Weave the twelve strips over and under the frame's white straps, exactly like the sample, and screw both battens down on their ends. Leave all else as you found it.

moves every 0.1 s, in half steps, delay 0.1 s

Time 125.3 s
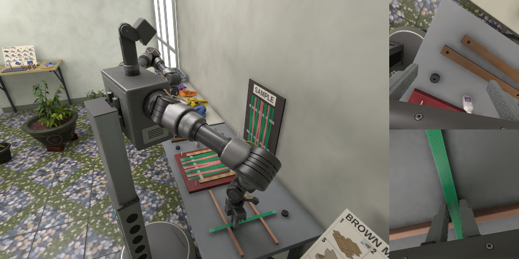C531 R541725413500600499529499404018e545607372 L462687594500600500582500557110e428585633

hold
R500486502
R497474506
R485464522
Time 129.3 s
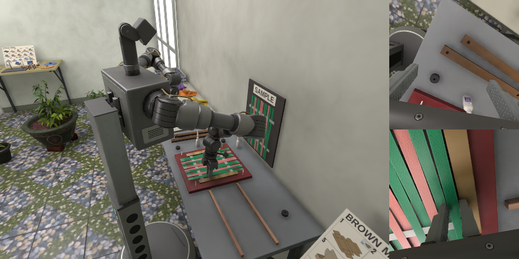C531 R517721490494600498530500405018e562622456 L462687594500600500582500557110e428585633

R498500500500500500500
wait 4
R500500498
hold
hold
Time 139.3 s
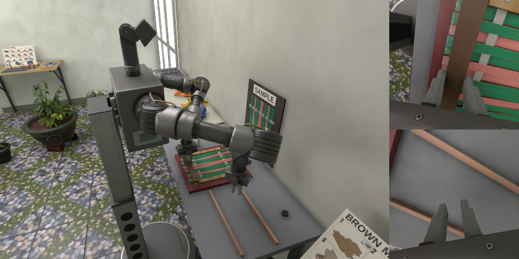C531 R547708444500600500586500449021e554604395 L487712508500600500595500531027e507614558

L500508498500502500500
L502516498
L500518498500502500500
L500518500e491528509
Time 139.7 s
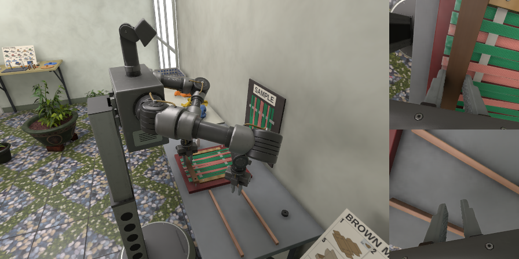C531 R547708444500600500586500449021e554604395 L487713508500600500595500530027e507615558

L500524500e486540514
L500528502e486538512
L500528500
L500524500
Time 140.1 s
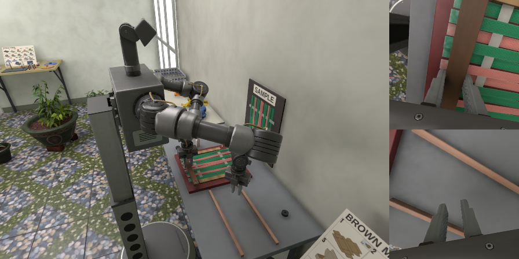C531 R547708445500600500586500449021e554604395 L487718508500600500596500529027e504622560

L500514500
hold
hold
L498502500500500500510
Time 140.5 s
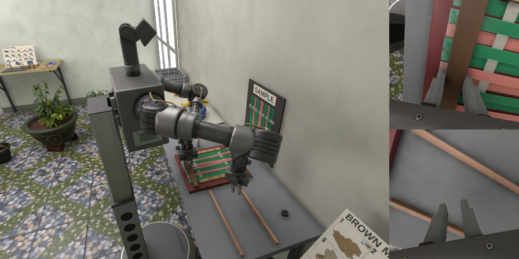C531 R547708444500600500586500449021e554604395 L487721508500600500596500529027e503624560

L500502500500500500509
hold
L500500500
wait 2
L500482500
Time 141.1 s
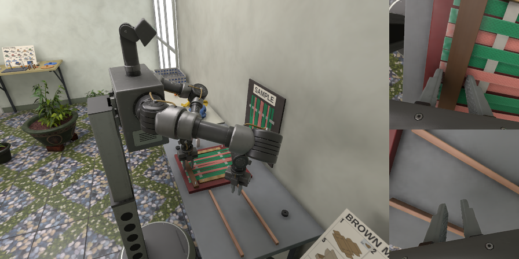C531 R547708444500600500586500449021e554604395 L487722508500600500596500529036e503625560

L499466504500502500510
L502452516500508500500
L503450539500514500500
L500460569500526502500
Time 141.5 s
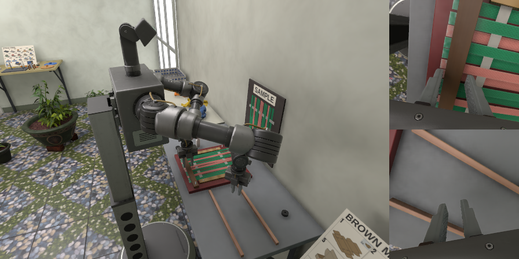C531 R547708444500600500586500449021e554604395 L487716509501600500596500527036e505620561

L494474596500536502500
L487488617500546500500
L484496629500550500500e453472629
L479502630500550500500e439474631
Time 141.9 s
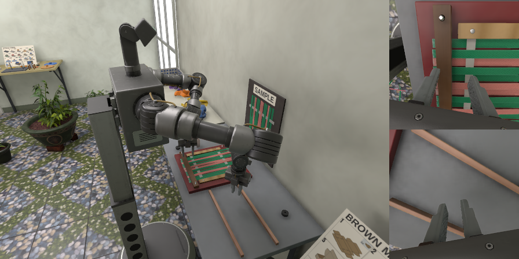C531 R547708444500600500586500449021e554604395 L487709527500600500600500503046e502613579

L479500630500552500500e420480634
L479500630500552500500e393496638
L481500633500552500500
L479500634500552500500
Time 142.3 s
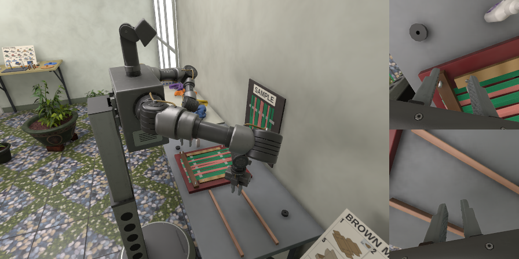C531 R547708444500600500586500449021e554604395 L483710554500600500594500467046e485609607

L479500632500554500500e369488596
L479500630500554500500e367486584
L484500629502552500500
L503502622502552498500
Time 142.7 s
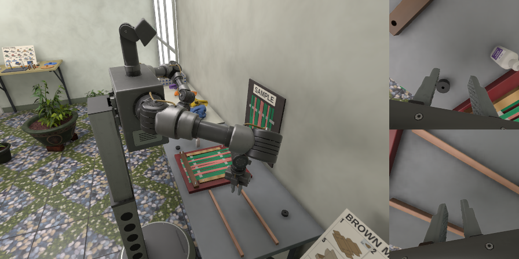C531 R547708445500600500586500449021e554604395 L479710582499600499576500435046e459606629

L527506611500554500500
L559512597500554500500
L585514583500550500500e523504491
L588520565500544498500e539516483
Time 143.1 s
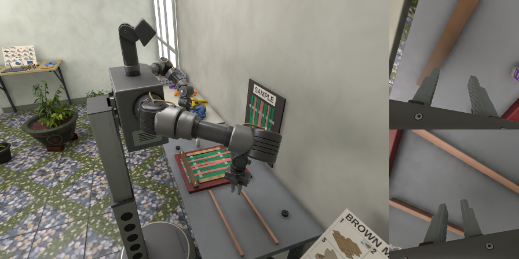C531 R547708445500600500586500449021e554604395 L483711605499600499547500412046e447602634

L570524548500534500500
L540528528502522500500
L519528511502510498500
L504520503
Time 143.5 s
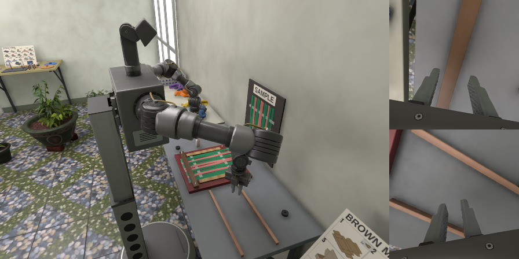C531 R547708445500600500586500449021e554604395 L498716616499600499524500403046e455605631

hold
hold
hold
L500508498
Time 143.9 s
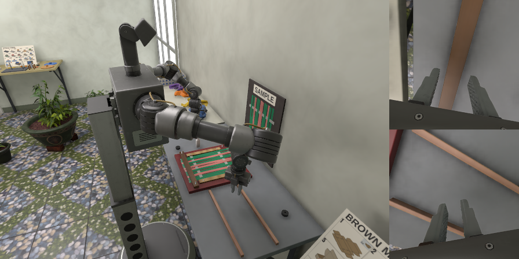C531 R547708445500600500586500449021e554604395 L499718616500600500523500403046e456607630

L500518498
L498528498
L500532500
L500530500
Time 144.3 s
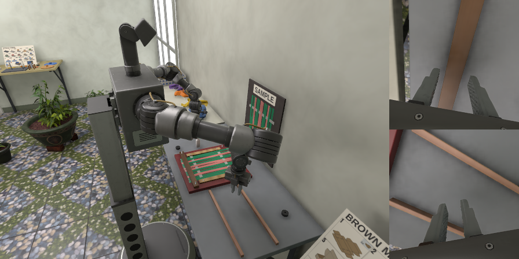C531 R547708445500600500586500449021e554604395 L499724616500600500523500403046e457611629

L500522500
L498512498
L500504500
hold
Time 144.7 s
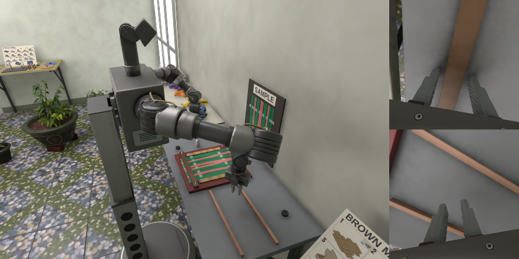C531 R547708445500600500586500449021e554604395 L499727616500600500523500403046e457613628

L500500500500500500472
hold
hold
hold
hold
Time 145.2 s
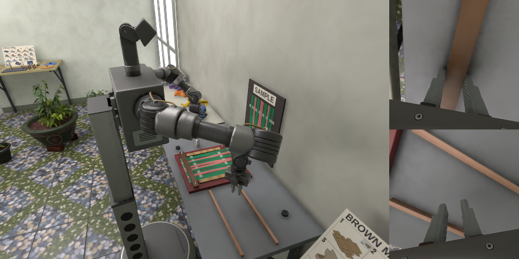C531 R547708445500600500586500449021e554604395 L499727616500600500523500403027e458613628

hold
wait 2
R513500496500506500500 L500482500
R530500490500512500500 L500462498
R555500480500522500500 L507442493500506500500
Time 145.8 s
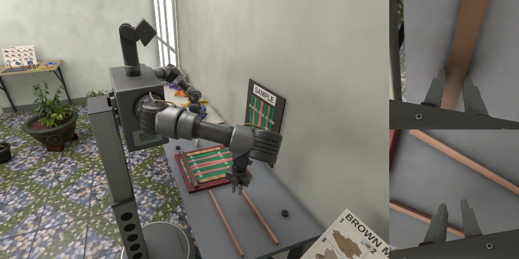C531 R549708444500600500585500447021e554604395 L499725616500600500523500403027e457612628

R581500471500532500500 L512434484500514500500
R600500464500540500500e496488485 L531442466500530500500
R609500461500544498500e499490494 L546462448500546502500
R608500463500542498500 L555478437500558502500
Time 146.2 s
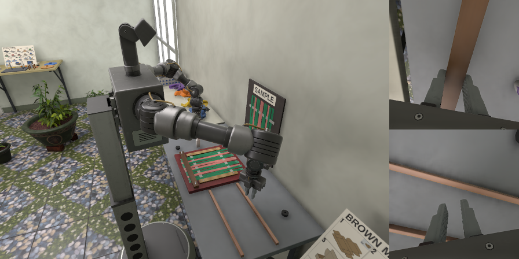C531 R566708438499600500570500428021e553602391 L503713611500600500508500400027e458605630

R598500468500538500500 L558484434500562500500
R570500476500528500500 L560484432500562500500
R540498486500518498500 L558484432500562500500e574482448
R519498495 L559484428500560500500
